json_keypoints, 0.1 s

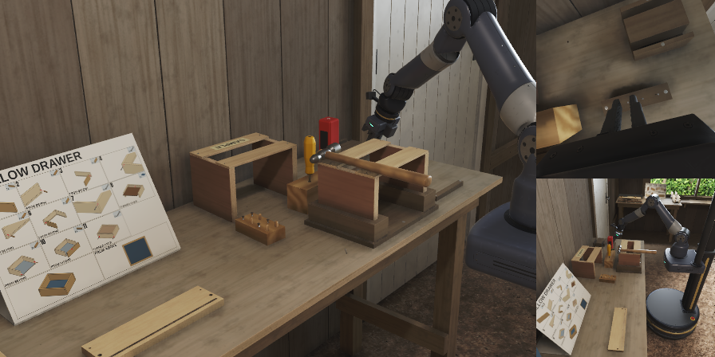R 655 -190 86, 42 0 -91, 0 -100 0, 17. Base. Camera -401 1343 714, 65 -67 -36, -73 -68 -3
{"arm": {"points": [604.6, -190.4, 195.1, 655.1, -171.8, 86.2, 655.0, -208.8, 86.1]}, "base": [0.0, 0.0, 0.000]}

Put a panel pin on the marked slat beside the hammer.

{"arm": {"points": [605.6, -190.7, 191.7, 656.1, -172.1, 82.9, 655.9, -209.1, 82.7]}, "base": [0.0, 0.1, 0.000]}
